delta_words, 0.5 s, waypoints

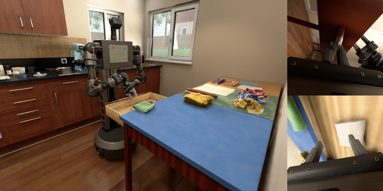R -80 407 1131, 49 76 -43, -54 65 53, 70. L -120 509 1329, 25 10 -96, 7 -99 -8, 12. Base. Camera 1266, 1 33 94, 100 -2 0

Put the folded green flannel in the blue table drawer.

R left 1 up 7 near 96 tipnear 17 cw 6 tipright 15 L left 1 up 1 tipaway 1 tipright 1 close 12 B500500500
